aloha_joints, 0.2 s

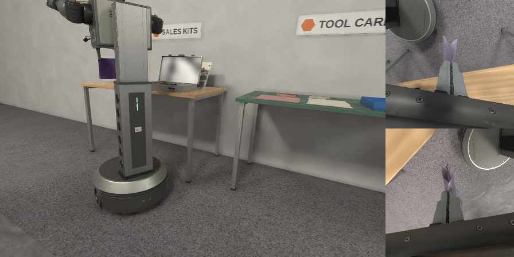R joints 106 15 -103 120 -69 9 106, 424 -73 1052, -1 9 -100, -100 1 1, 2. L joints 109 13 -106 119 -66 9 106, 426 67 1052, 0 -8 -100, 100 1 0, 2. Torso joints 805. Base. Camera -1445 493 1007, 77 -57 -28, -59 -81 4
[1.896, 0.231, -1.850, 2.080, -1.158, 0.157, 1.853, 0.02, 1.859, 0.260, -1.800, 2.093, -1.209, 0.150, 1.846, 0.02, 0.805, 0.000, 0.000, 0.000]

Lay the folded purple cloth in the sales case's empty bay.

[1.896, 0.231, -1.850, 2.083, -1.158, 0.156, 1.848, 0.00, 1.860, 0.259, -1.799, 2.095, -1.210, 0.149, 1.850, 0.00, 0.805, -0.010, 0.001, -0.130]
